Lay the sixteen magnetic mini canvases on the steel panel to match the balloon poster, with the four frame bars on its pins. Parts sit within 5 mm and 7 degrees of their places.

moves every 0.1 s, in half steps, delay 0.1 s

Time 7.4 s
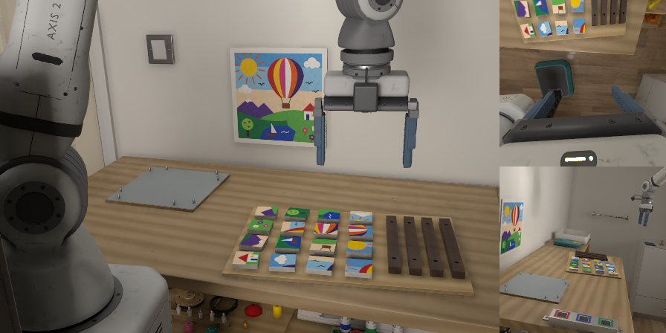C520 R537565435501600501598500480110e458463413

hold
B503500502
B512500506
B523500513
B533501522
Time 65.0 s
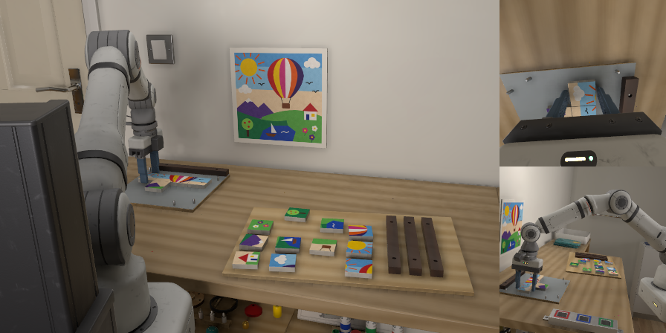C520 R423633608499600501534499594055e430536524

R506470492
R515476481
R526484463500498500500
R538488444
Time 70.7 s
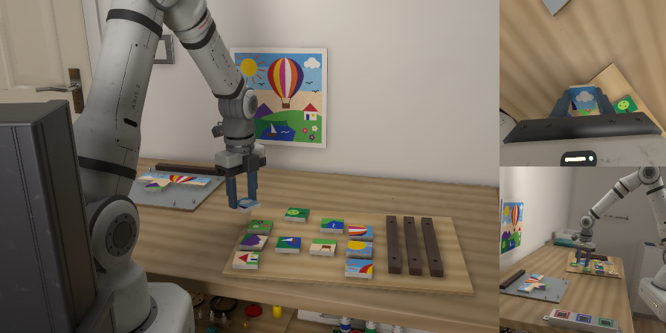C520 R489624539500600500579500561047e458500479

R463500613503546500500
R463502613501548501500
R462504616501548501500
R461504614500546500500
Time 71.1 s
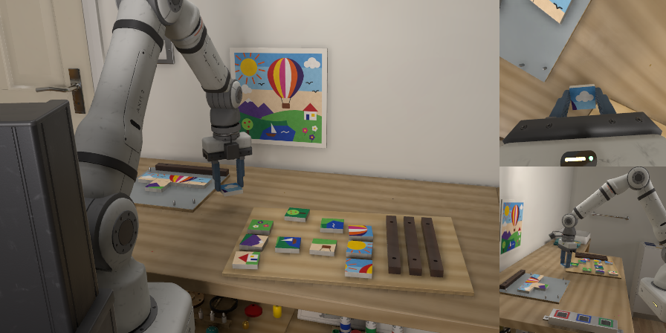C520 R479624567499600500597500526047e456510497

R463504613500546500500
R463508613503548500500
R463508613503548500500
R464508606500544500500
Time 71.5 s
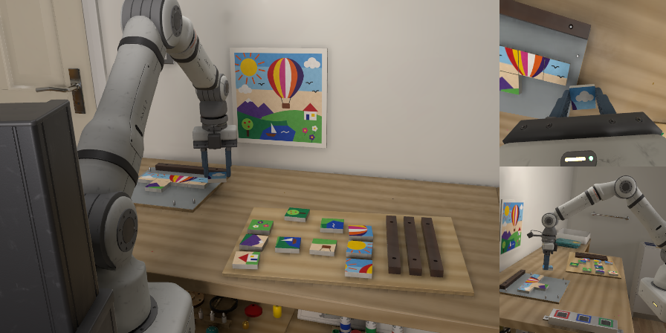C520 R471625592499600500600501491047e453523512

R468508592500538500500
R476508571503530500500
R485506549503520500500
R492504529501512501500
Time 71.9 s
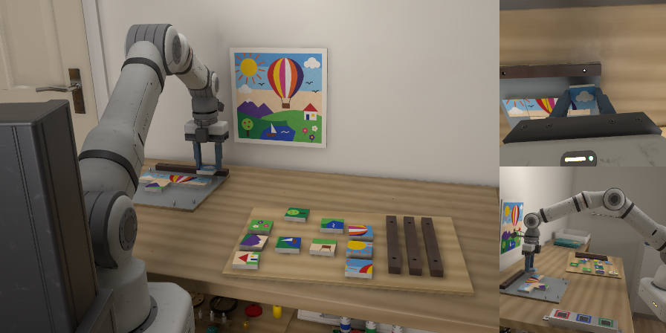C520 R465627608499600500595501468047e450536522

hold
hold
hold
R500500500
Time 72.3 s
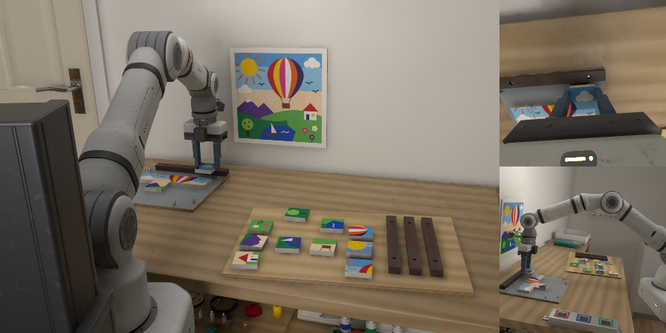C520 R464627609499600501594502466047e450537523

hold
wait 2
R501506499
R500512497
R500512500
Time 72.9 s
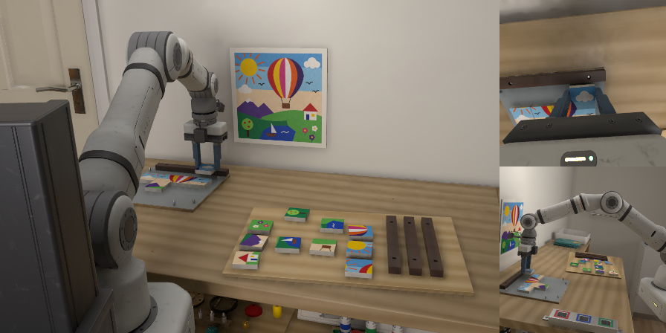C520 R464629609499600501594502466047e450538523

R500510503
R501512501
R500516500
R499516499
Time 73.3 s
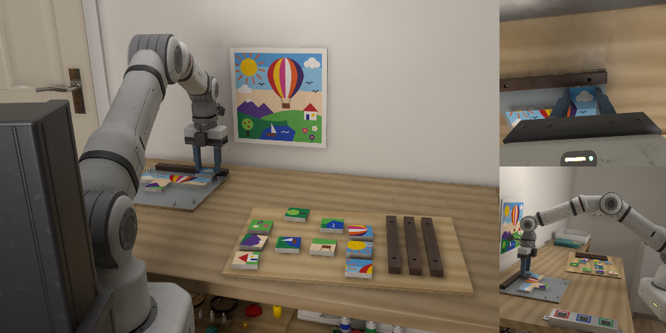C520 R464632610499600501594502466047e451539524

R500512500
hold
R500500500
hold
hold
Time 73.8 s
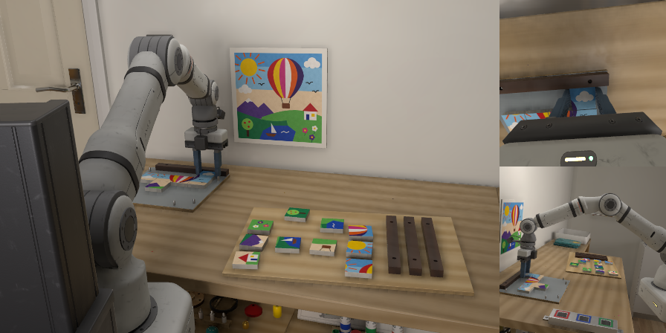C520 R464633610499600501594501466047e451540524

R500500500500500500510
R500500500500500500508
hold
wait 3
R500492500
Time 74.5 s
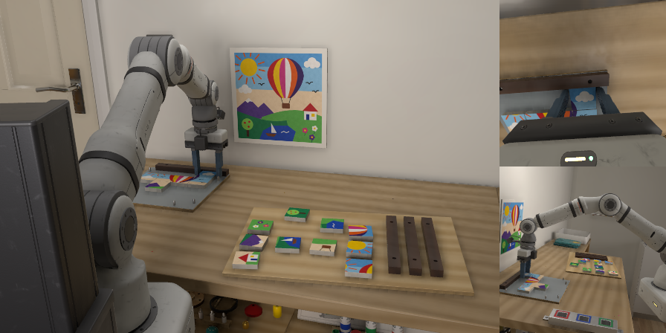C520 R464633610499600501594501466055e451540525

R500476500
R505470493
R514476479
R526484463
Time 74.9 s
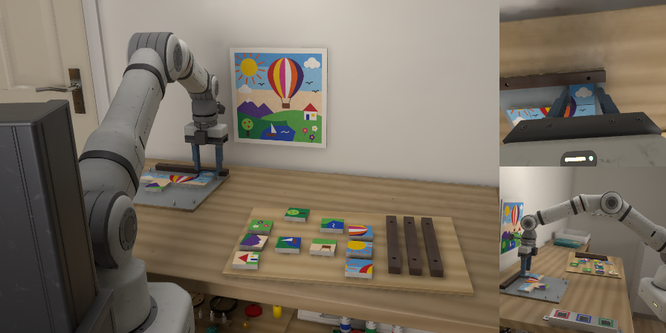C520 R465629609499600501594501466055e451538523

R538486446500498500500
R553488430
R563488415
R569490407499498499500
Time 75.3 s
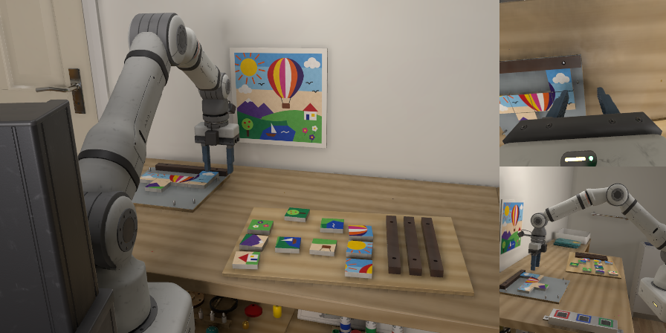C520 R475626596499600501594501467055e454528516

R569492404
R569494404500498500500
R571494405
R571494405
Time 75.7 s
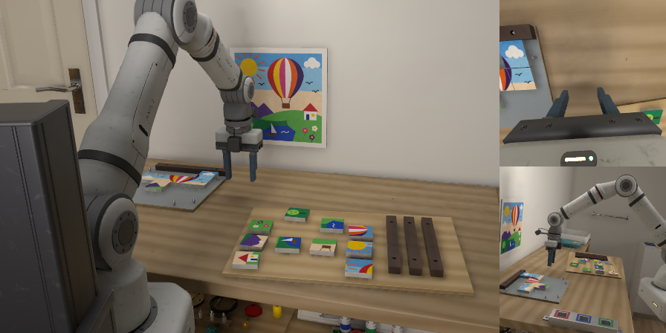C520 R492625573499600502595501468055e462515501

R571496405499498499500
R569498404
R569498404497498500500
R571500405
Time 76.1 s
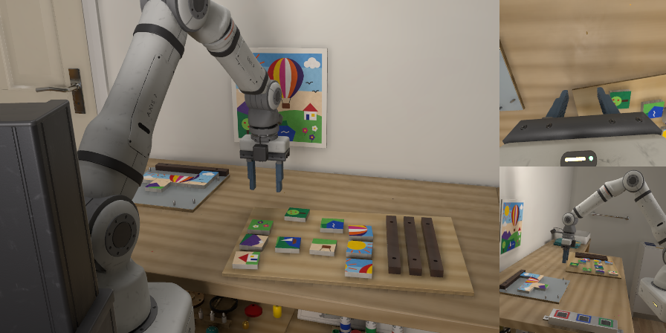C520 R508624552500600501595501470055e468509490

R569502407500498500500
R569502407
R569502404499498499500
R571502405
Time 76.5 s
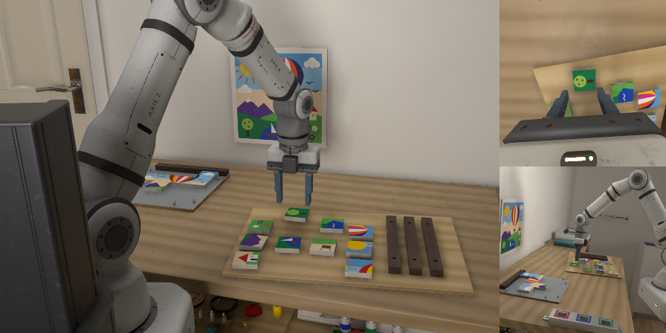C520 R523625532500600501596501471055e475506479

R569504407500498500500
R569506407
R571506405
R565506411499498499500
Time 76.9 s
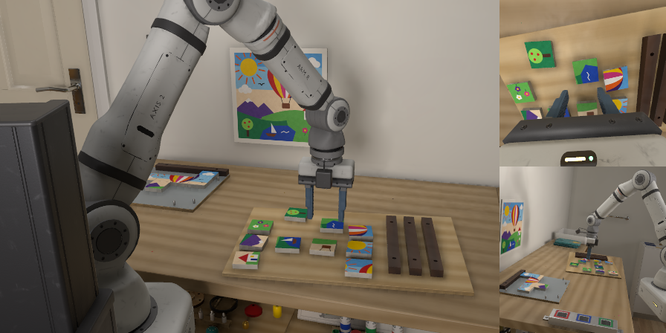C520 R539626511500600502596501472055e482506470

R557508423
R544508441
R530506459
R518504475
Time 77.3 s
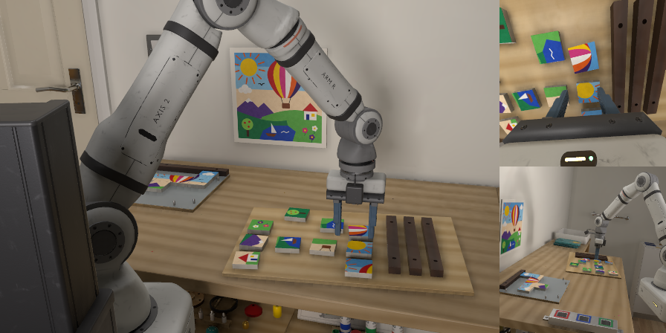C520 R549627498500600501596500473055e487507465

hold
hold
hold
hold
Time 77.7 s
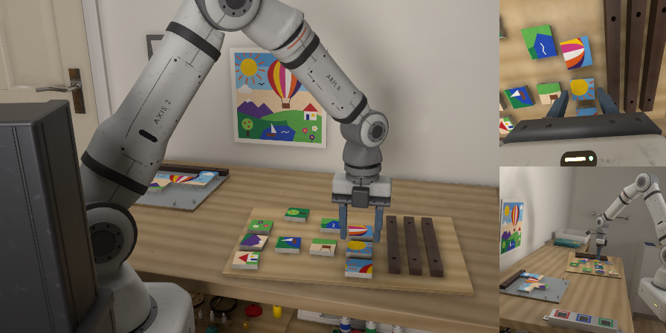C520 R550628496500600501596500473055e488507464

R501514501
R501528501500498500500
R500530500
R497522500
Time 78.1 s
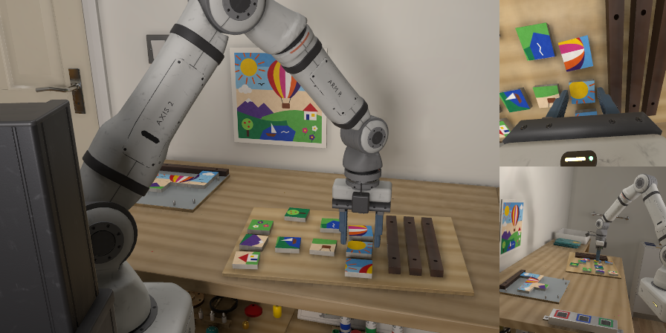C520 R550632497500600501596500473055e490509465

hold
R500502500
hold
R500500500
R500500500500500500488
hold
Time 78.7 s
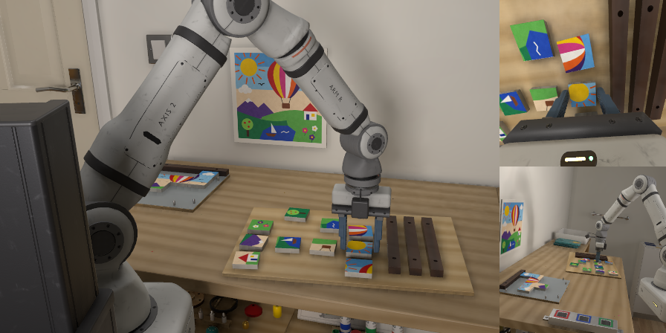C520 R550634497500600501596500473055e491510466

hold
hold
R500498500
R500484500
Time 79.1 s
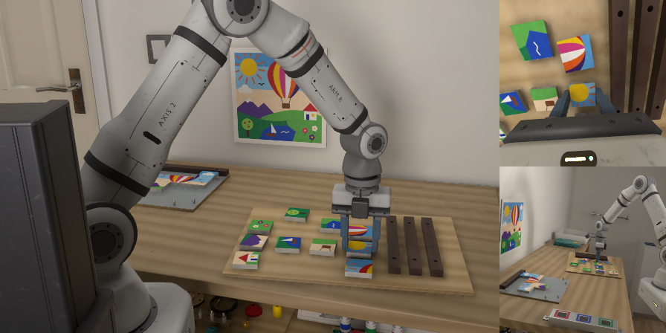C520 R550634497500600501596500473047e491510466

R499470501500500500494
R488468511500492500500
R476476524500484500500
R460484542499472501500
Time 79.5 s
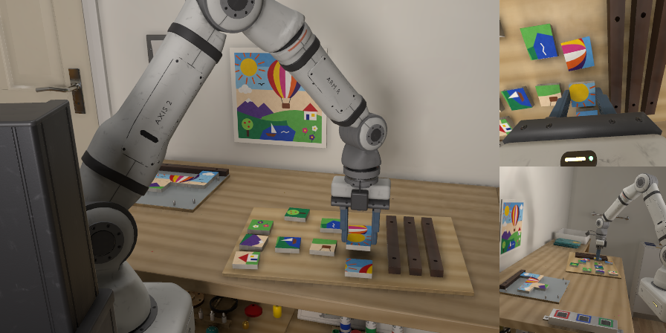C520 R548628498500600501597500477047e487507466

R445488556500460500500
R429490571500448500500
R420490581500442500500
R416490586501438501500
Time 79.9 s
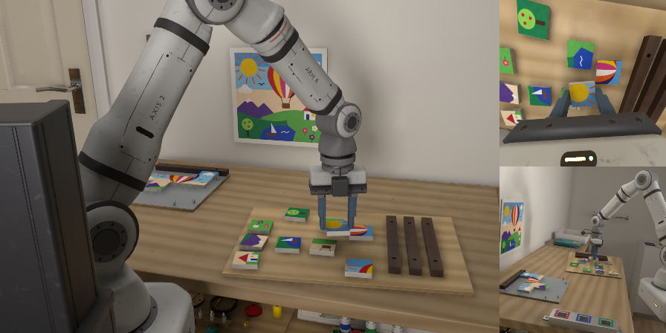C520 R537626509500600501600500504047e481505470

R414492587501438501500
R414494587501438501500
R415496588500438500500
R417496587500438500500
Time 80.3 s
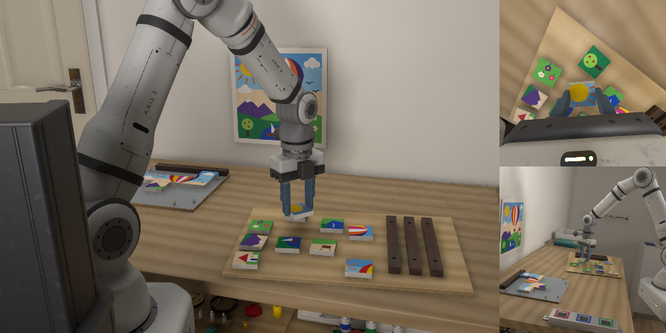C520 R516624530500600500584500554047e470504479

R414496587501438501500
R414498587501438501500
R416500586501438501500
R417500587501438501500
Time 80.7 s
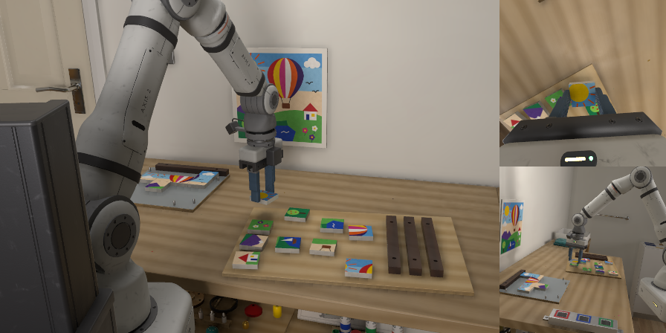C520 R499623547500600500555500583047e464505486

R415498588501440501500
R414500587501440501500
R414502587501438501500
R416502586500438500500
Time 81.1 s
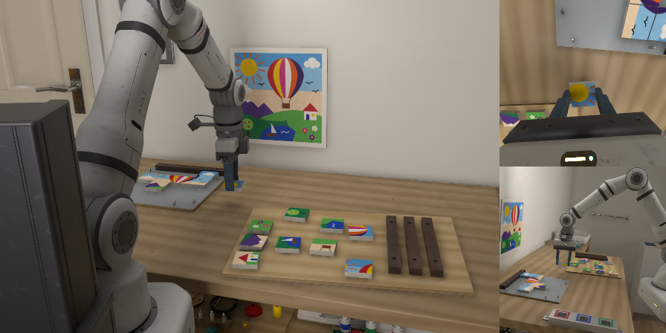C520 R478624568500600500506500600047e454510498

R415502588500438500500
R415504588503438500500
R417504587503438500500
R416504586501440501500
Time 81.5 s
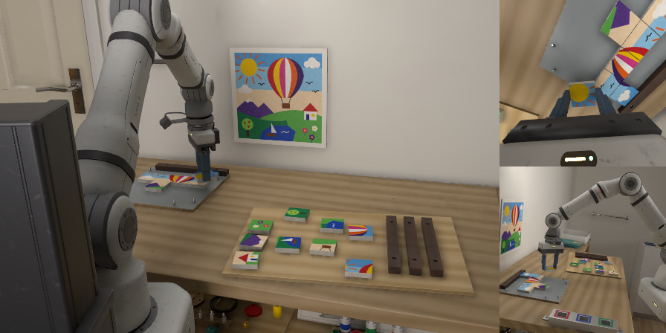C520 R459624587500600501459499591047e446519510

R414506587501440501500
R414508587501438501500
R417506584500440500500
R426506576500446500500
